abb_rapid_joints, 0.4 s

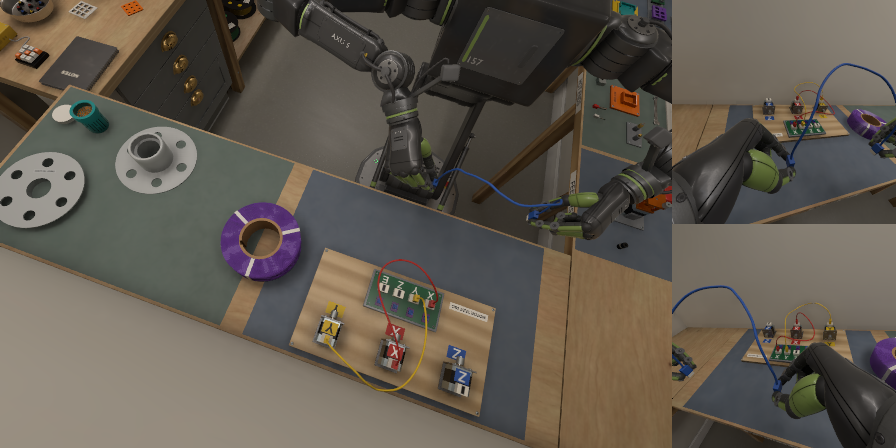R joints 100 59 -95 130 60 -44 105, 445 -67 176, 3 71 -70, 100 -5 0, 4, tips 15 33 125, 16 58 126, 7 45 63, -10 43 56, -22 42 51. L joints 92 75 -86 129 78 -40 81, 442 152 178, 3 -72 -69, -100 -5 1, 3, tips 15 -34 125, 16 -59 127, 7 -45 63, -10 -43 56, -22 -42 51. Torso joints 365. Base. Camera 798 -187 717, -35 -5 -94, -33 94 7
T_ROB_R: MoveAbsJ [99.9,59.1,-94.7,130.2,59.6,-44.0,105.5], vmax, fine, tool0;
T_ROB_R: g_MoveTo 3.7;
T_ROB_R: Set_thumb [15.1,32.6,124.5];
T_ROB_R: Set_index [15.7,57.7,126.3];
T_ROB_R: Set_middle [6.7,44.9,63.1];
T_ROB_R: Set_ring [-10.4,43.3,56.0];
T_ROB_R: Set_little [-22.0,41.6,51.1];
T_ROB_L: MoveAbsJ [92.3,75.1,-86.0,128.7,77.6,-40.3,80.6], vmax, fine, tool0;
T_ROB_L: g_MoveTo 3.2;
T_ROB_L: Set_thumb [15.1,-33.8,124.6];
T_ROB_L: Set_index [16.0,-58.9,126.6];
T_ROB_L: Set_middle [6.8,-45.1,63.0];
T_ROB_L: Set_ring [-9.9,-42.9,56.0];
T_ROB_L: Set_little [-21.8,-41.7,50.6];
Set_torso [365.5];
Set_base [0.0,0.0,0.0];

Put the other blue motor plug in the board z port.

T_ROB_R: MoveAbsJ [99.7,58.7,-94.9,129.4,59.8,-43.7,105.0], vmax, fine, tool0;
T_ROB_R: g_MoveTo 0.0;
T_ROB_R: Set_thumb [15.9,43.3,121.6];
T_ROB_R: Set_index [17.5,47.1,122.7];
T_ROB_R: Set_middle [6.6,44.8,63.2];
T_ROB_R: Set_ring [-10.6,43.2,55.5];
T_ROB_R: Set_little [-21.5,41.4,50.9];
T_ROB_L: MoveAbsJ [92.1,74.6,-86.1,127.9,77.9,-40.1,80.1], vmax, fine, tool0;
T_ROB_L: g_MoveTo 0.0;
T_ROB_L: Set_thumb [16.5,-44.6,121.6];
T_ROB_L: Set_index [17.6,-47.2,122.3];
T_ROB_L: Set_ring [-10.1,-42.6,55.8];
T_ROB_L: Set_little [-21.0,-40.9,51.0];
Set_base [36.2,4.7,0.0];
